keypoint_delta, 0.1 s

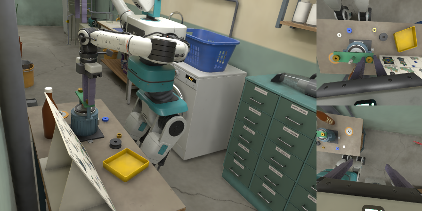R -389 226 1462, 0 100 0, -48 0 88, 128. L -234 473 984, 0 100 0, 64 0 -76, 33. Base. Camera 1432, 5 43 90, 99 -11 0

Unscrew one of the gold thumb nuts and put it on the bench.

R500500500 L500500500478500489522500511
